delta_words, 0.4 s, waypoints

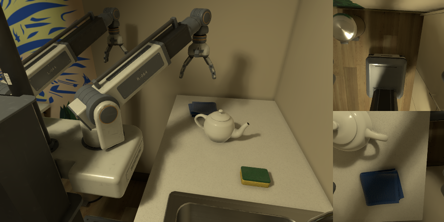R 134 344 917, 0 100 0, -98 0 19, 126, tips 0 -75 146, 12 74 147, -12 74 147. L -290 350 1207, 0 100 0, 98 0 -19, 126, tips 0 75 145, 12 -74 147, -12 -74 147. Camera 622, -1 50 87, 100 2 0

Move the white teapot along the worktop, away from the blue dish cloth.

R right 12 down 11 near 11 tipaway 1 cw 11 tipleft 3 L right 0
